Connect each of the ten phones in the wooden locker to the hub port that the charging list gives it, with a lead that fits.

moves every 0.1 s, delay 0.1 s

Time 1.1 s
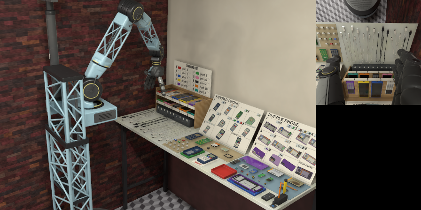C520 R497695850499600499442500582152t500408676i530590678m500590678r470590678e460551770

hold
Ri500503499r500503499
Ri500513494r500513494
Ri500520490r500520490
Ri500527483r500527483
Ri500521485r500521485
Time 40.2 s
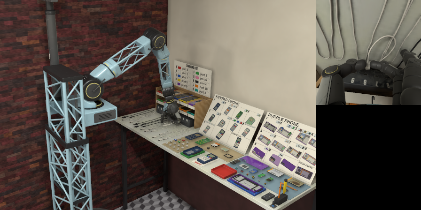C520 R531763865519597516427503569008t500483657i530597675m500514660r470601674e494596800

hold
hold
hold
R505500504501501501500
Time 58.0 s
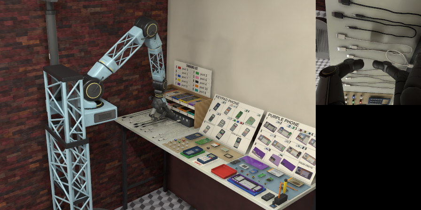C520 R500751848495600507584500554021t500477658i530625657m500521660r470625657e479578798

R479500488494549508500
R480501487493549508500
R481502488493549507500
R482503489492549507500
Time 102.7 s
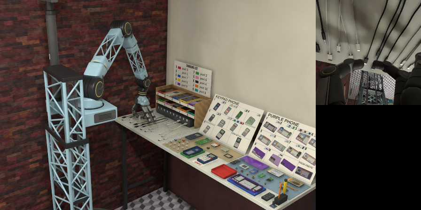C520 R466758871488599487574500433021t500477658i530625657m500521660r470625657e439587838

R494508496498515498500
R496506496
R497504497
R497503498
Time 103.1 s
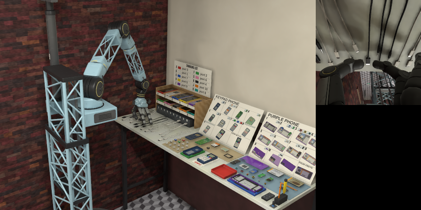C520 R464761870488598487560497420021t500477658i530625657m500521660r470625657e435590842

hold
R500501499
hold
hold
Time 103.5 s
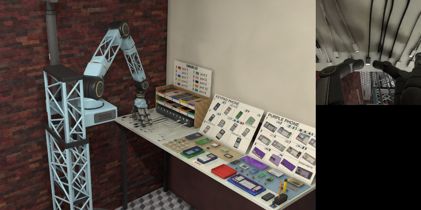C520 R463762870488598487561497421021t500477658i530625657m500521660r470625657e435590842

R500500500
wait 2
R498506498498500499500
R496512497496500498500
R496514497497499498500
R498512498
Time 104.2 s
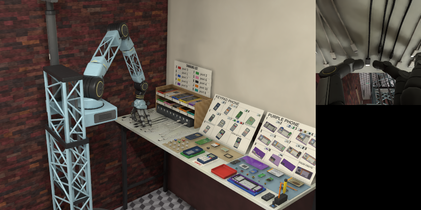C520 R462765869490598484561493421021t500477658i530625657m500521660r470625657e433592844

R501507498
R500504499t500501500m500498500
Rt500504501m500495500
Rm500495500
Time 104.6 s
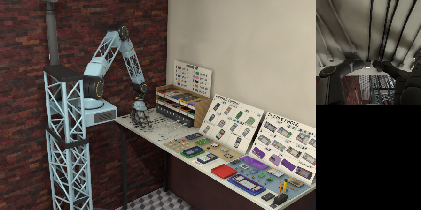C520 R462767869490598484561493421017t500478658i530625657m500519660r470625657e433595845

Rt500504500m500495500
Rt500504500m500495500
Rt500504500m500495500
Rt500504500m500499500
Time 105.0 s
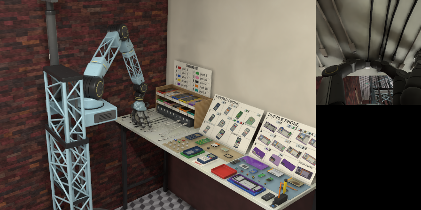C520 R462768868490598484561493421008t500482658i530625657m500514661r470625657e433595846

Rt500501499i500499501m500496498r500499501
Rt500501498i500496504m500494497r500496504
Rt500502498i500494505m500493497r500494505
Rt500503498i500493506
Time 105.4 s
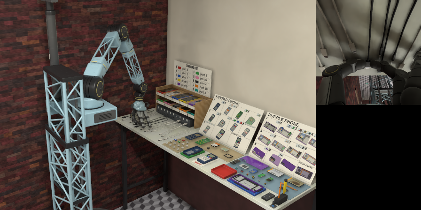C520 R462767868491598484561493421007t500482658i530622660m500513660r470621660e432595846

Ri500495504
Rt500504498i500494504m500493497r500495504
Ri500495504m500492496r500493505
Rt500505497i500494504r500493505
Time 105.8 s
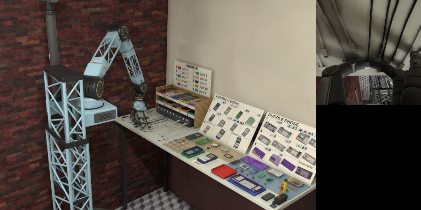C520 R462767868491598484561493421007t500482658i530614665m500513660r470615665e432595846

Rt500506497i500494504m500491495r500495503
Rm500490495r500495503
R500499500i500495503m500489494r500494503
R500496500t500507496i500494504m500488494r500495503
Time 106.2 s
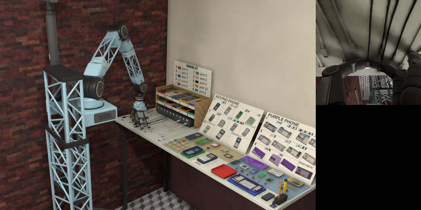C520 R462767868491598483561492421007t500482658i530610668m500513660r470608669e432595846

R500493500t500508496i500493504m500487493r500495503
R500487500501494501500i500494504r500496503
R502480499502484502500t500509495i500495503m500486492r500496503
R506472498504472504500i500495502m500485492r500496502
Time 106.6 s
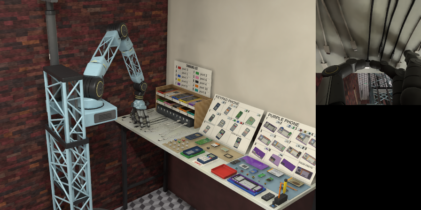C520 R462763868491598484568494427007t500482658i530603673m500513660r470603673e432591843

R511467497505461506500e523472472
R517468496506454506500t500510494i500496502m500484491r500497501e530473468
R521473495506451506500i500496502r500496502e533478468
R525480494506451505500e535484470
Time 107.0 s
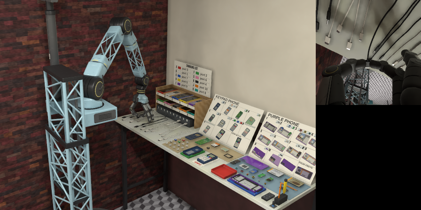C520 R468751867492599487598505478007t500482658i530598675m500513661r470598675e442580831

R529484494506451505500
R532489493506451504500
R535492493506451503500
R537495493506451503500
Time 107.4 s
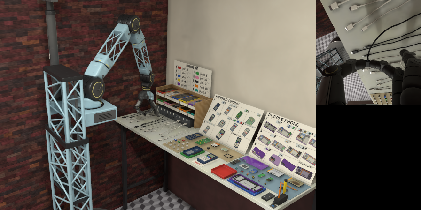C520 R480746864494599491588509546007t500482658i530596676m500513661r470596676e457577819

R539499492506452502500
R542502491506452501500
R544505491506451500500
R548507492506451499500i500499501r500499500
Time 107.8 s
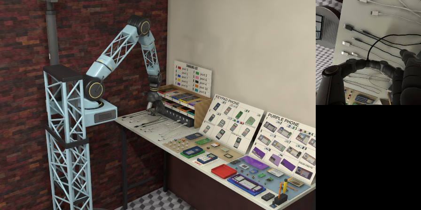C520 R496746861497600496539505592007t500482658i530596676m500513661r470596676e473579807

R551511492507451498500
R553515492507452496500
R555517493507453495500
R554519496507455494500
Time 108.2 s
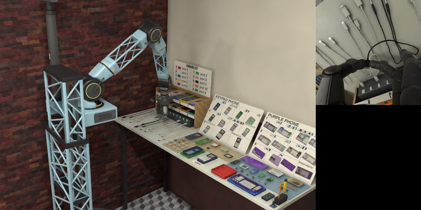C520 R517751858500600504473496596007t500482658i530595677m500513661r470595676e491588793

R552521498507459493500
R545521501506467493500e534533472
R536520506505476494500e526531481
R526516508504485496500
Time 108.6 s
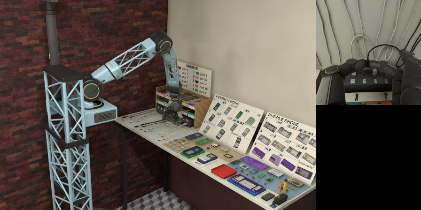C520 R536760858504599513431493572007t500482658i530595677m500513661r470595676e506601781

R516509507
R508502505
R504499503
R502500502
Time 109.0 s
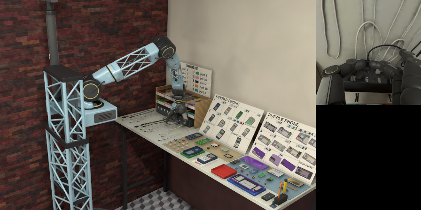C520 R541762860505599515427493568007t500482658i530595677m500513661r470595676e508606780

R501500502
hold
hold
hold
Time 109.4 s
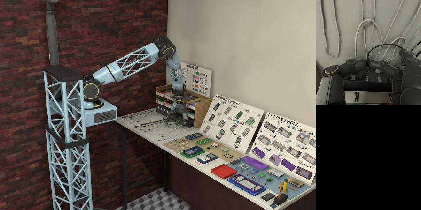C520 R541762861505599515427493568007t500482658i530595677m500513661r470595676e508606781

R502500502499499498500
R503500504499499497500t500511494m500483490
R503499505
R503500503
R504500502
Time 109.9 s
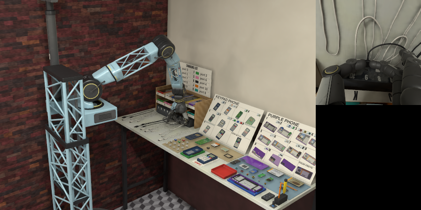C520 R542762862507599515426495567007t500482659i530595677m500513661r470595676e507605783

R503501502
R502500503500500499500
R502500502
R503500502
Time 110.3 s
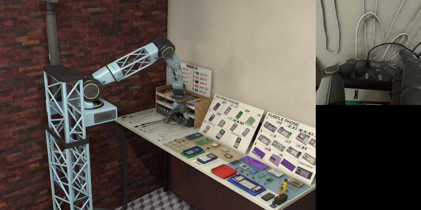C520 R543762863508599515426496567007t500482659i530595677m500513661r470595676e507606784

R503500502
hold
hold
R500500500
R500499498
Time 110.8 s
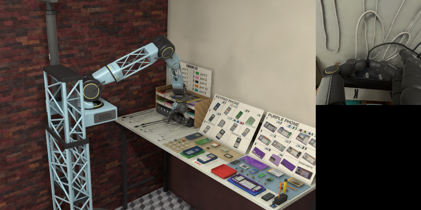C520 R544762863508599514426496567007t500482659i530595677m500513661r470595676e507606784

hold
hold
R501500500
R502500501
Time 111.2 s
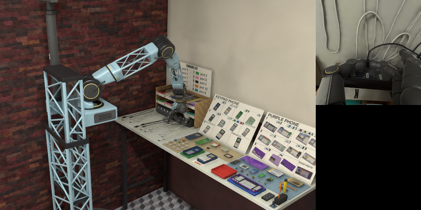C520 R544762863508599514426496567007t500482659i530595677m500513661r470595676e507606784

R503500502
R503500502
hold
hold
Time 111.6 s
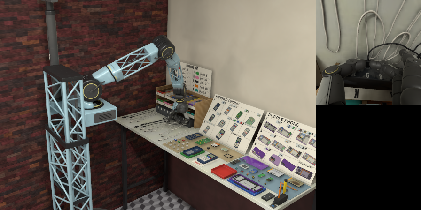C520 R544762863508599514426496567007t500483659i530594676m500513661r470595676e507607784

Rt500513492i500500499m500479487
Rt500516490m500476484
R503499502m500475484
Rm500475483
R504499503
R505499503
R505499504
R505498504
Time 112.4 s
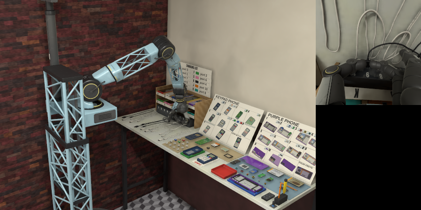C520 R544762864508599514426496567007t500483659i530595676m500513661r470595676e507607784

R506498505500500499500
hold
hold
hold
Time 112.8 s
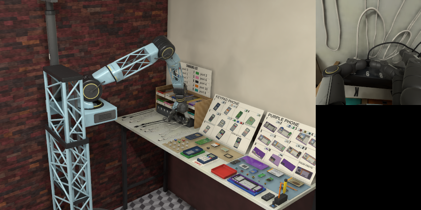C520 R545762864508599514425497567007t500483659i530595676m500513661r470595676e507607784

hold
hold
hold
hold
R501500502500501500500t500515491i500500501m500476485
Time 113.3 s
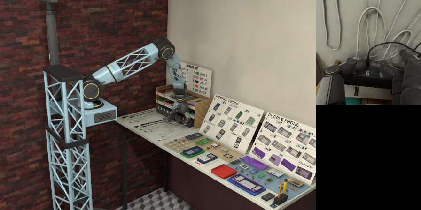C520 R545762864508599514425497566006t500483659i530595676m500513661r470595676e507607784

R499500503500500500500t500511494m500483490
Rt500504498i500499500m500494497
Rt500499500i500499500m500501500
Ri500500499
R499500502t500499500m500502500
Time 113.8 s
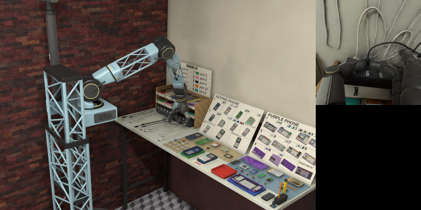C520 R545762864508599514425497566007t500483659i530594676m500513661r470595676e507607784

Rt500498500
Rt500496500i500503499m500504500r500503499
hold
Rt500498500r500503499
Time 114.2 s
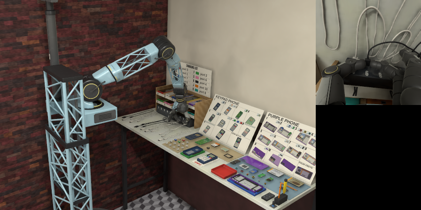C520 R545762865508599514425497565013t500480659i530596675m500516661r470596676e507607785

Rr500502499
R499500500499501499500t500501500
R493503495498505497500
R487505491497508495500t500503499i500528482m500497499r500528481
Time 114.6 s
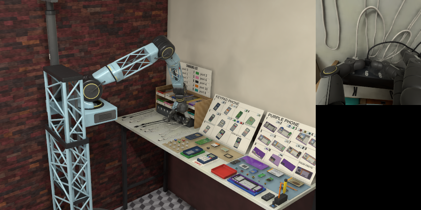C520 R544762864510599513426499567015t500479659i530597675m500517661r470598675e505606787

R489504492498507496500t500506499m500495499r500527482
R495502496
Rt500500499i500506495m500499499r500506495
Rt500502498i500499500m500495497r500498502
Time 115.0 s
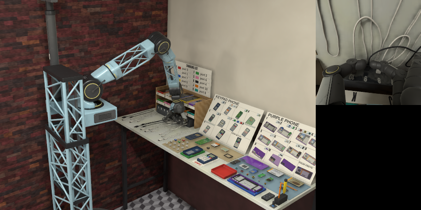C520 R541763862514598510430502572006t500484658i530624658m500513660r470624657e501602793

Rt500505497i500495504m500491495r500493506
Rt500500501i500501499m500500501r500501499
R500500500t500499501m500502502r500503497
Rt500500501m500504503
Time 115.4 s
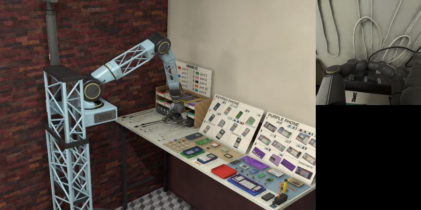C520 R541763862514598510430503572002t500485657i530623658m500510659r470623659e501602793

hold
hold
Rt500501500
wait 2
R501499501
R501499503500500499500t500501500
